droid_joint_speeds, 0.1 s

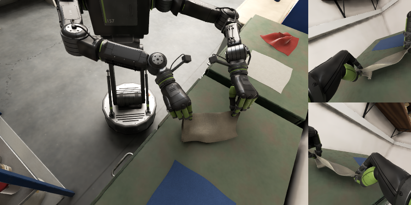R joints 90 -10 -96 62 -158 50 -79, 636 227 188, 46 41 -79, 85 6 52, 1, tips 16 28 124, 18 43 123, 6 45 63, -10 43 56, -22 42 51. L joints 63 71 -59 94 52 -30 41, 627 395 185, 53 -15 -84, -85 -6 -53, 0, tips 9 -41 123, 17 -51 125, 6 -45 63, -10 -43 56, -22 -42 51. Torso joints 436. Camera 886 39 683, -55 12 -83, 13 99 6

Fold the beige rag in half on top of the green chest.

[0.04, -0.07, 0.01, -0.29, 0.02, -0.21, -0.09, 1.00, 0.000, 0.000, 0.000, 0.000, 0.000, 0.000, 0.000, 0.000, 0.000, 0.000, 0.000, 0.000, 0.000, 0.000, 0.000, 0.05, -0.15, 0.04, -0.21, -0.03, 0.11, -0.11, 1.00, 0.000, 0.000, 0.000, 0.000, 0.000, 0.000, 0.000, 0.000, 0.000, 0.000, 0.000, 0.000, 0.000, 0.000, 0.000, 0.000]
